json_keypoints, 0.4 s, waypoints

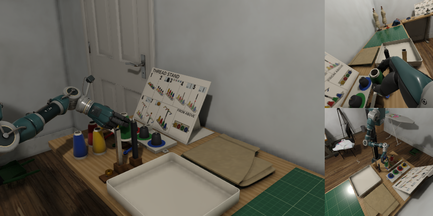R 409 -494 937, 70 -40 -59, -49 -87 1, 37, tips 15 21 124, 24 71 125, 6 73 125, -10 40 59, -21 40 54. Base. Camera -473 -1095 1384, 84 41 -35, 43 -90 -2
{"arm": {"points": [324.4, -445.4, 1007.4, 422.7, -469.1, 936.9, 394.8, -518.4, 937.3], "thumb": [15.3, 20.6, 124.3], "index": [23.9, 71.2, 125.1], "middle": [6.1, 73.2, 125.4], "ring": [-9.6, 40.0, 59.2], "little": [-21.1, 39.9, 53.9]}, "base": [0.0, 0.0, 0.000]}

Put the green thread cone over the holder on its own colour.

{"arm": {"points": [412.7, -456.6, 1028.5, 508.2, -478.8, 956.1, 490.2, -516.9, 956.3], "thumb": [17.2, 43.1, 118.5], "index": [22.8, 61.4, 123.1], "middle": [5.4, 61.5, 121.3], "ring": [-10.1, 41.3, 56.9], "little": [-21.4, 41.7, 50.7]}}
